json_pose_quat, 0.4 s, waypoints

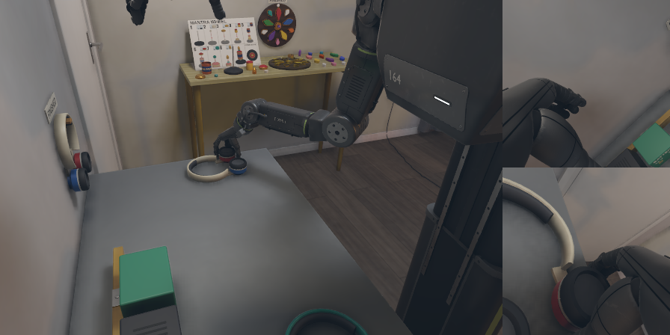R 335 -580 13, 1 1 -100, 74 -67 0, 68, tips 12 -1 104, 20 80 105, 5 80 105, -8 35 51, -18 33 46. L 474 -30 529, 0 0 -100, -100 0 0, 81, tips 13 10 103, 18 -89 104, 3 -90 105, -11 -90 102, -24 -88 86. Base. Camera 495 452 587, -20 -84 -51, -97 23 0
{"right": {"position": [0.335, -0.580, 0.013], "rotation": [0.002, -0.914, -0.406, -0.004], "gripper": 0.068, "thumb": [0.012, -0.001, 0.104], "index": [0.020, 0.080, 0.105], "middle": [0.005, 0.080, 0.105], "ring": [-0.008, 0.035, 0.051], "little": [-0.018, 0.033, 0.046]}, "left": {"position": [0.474, -0.030, 0.529], "rotation": [0.000, 0.708, -0.707, -0.001], "gripper": 0.081, "thumb": [0.013, 0.010, 0.103], "index": [0.018, -0.089, 0.104], "middle": [0.003, -0.090, 0.105], "ring": [-0.011, -0.090, 0.102], "little": [-0.024, -0.088, 0.086]}, "base": [0.000, 0.000, 0.000]}

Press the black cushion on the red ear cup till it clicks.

{"right": {"position": [0.335, -0.580, 0.038], "rotation": [0.001, -0.862, -0.508, -0.004], "gripper": 0.063, "thumb": [0.012, 0.001, 0.105], "index": [0.020, 0.077, 0.105], "middle": [0.006, 0.078, 0.105], "ring": [-0.008, 0.033, 0.055], "little": [-0.018, 0.033, 0.047]}, "left": {"position": [0.474, -0.029, 0.529]}}
